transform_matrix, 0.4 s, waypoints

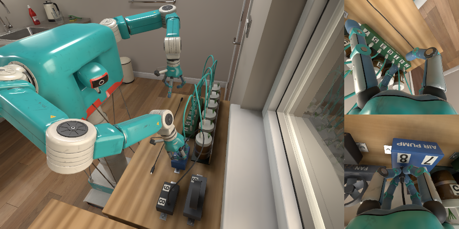R 525 -126 69, 35 4 -94, 59 77 25, 7, tips 0 -10 122, 12 0 122, 0 10 122, -8 0 122. L 406 183 199, 0 0 -100, -100 -2 0, 27, tips 0 20 112, 92 0 112, 0 -20 111, -93 0 111. Base. Camera 628 -539 672, -24 72 -66, 96 29 -4
right matrix: -0.732 0.585 0.349 0.525 0.635 0.772 0.036 -0.126 -0.249 0.248 -0.936 0.069; gripper: 0.007; thumb: 0.000 -0.010 0.122; index: 0.012 0.000 0.122; middle: 0.000 0.010 0.122; ring: -0.008 0.000 0.122
left matrix: 0.025 -1.000 0.003 0.406 -1.000 -0.025 0.004 0.183 -0.004 -0.003 -1.000 0.199; gripper: 0.027; thumb: 0.000 0.020 0.112; index: 0.092 0.000 0.112; middle: 0.000 -0.020 0.111; ring: -0.093 0.000 0.111
base: 0.000 0.000 0.000

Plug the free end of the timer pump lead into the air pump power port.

right matrix: -0.732 0.587 0.345 0.524 0.635 0.772 0.034 -0.126 -0.246 0.244 -0.938 0.054; gripper: 0.000; thumb: 0.001 0.010 0.108; index: -0.019 -0.001 0.098; middle: 0.004 -0.018 0.101; ring: 0.017 -0.002 0.105
left matrix: 0.025 -1.000 0.003 0.406 -1.000 -0.025 0.005 0.183 -0.004 -0.003 -1.000 0.199; gripper: 0.026; index: 0.096 0.000 0.108; ring: -0.096 0.000 0.108
